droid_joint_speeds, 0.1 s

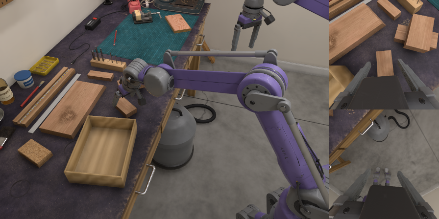R joints -20 19 72 -3 82 20, 485 1 237, 0 0 -100, 0 -100 0, 80. L joints 27 33 103 12 54 -17, 611 479 61, 47 12 -88, 24 -97 0, 80. Torso joints 271. Camera -150 689 803, 61 -32 -72, -47 -88 0

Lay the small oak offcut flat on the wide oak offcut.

[0.00, 0.01, 0.00, 0.00, 0.00, 0.00, 0.00, 0.00, 0.00, 0.04, 0.00, -0.02, 0.04, 0.00, 0.000]
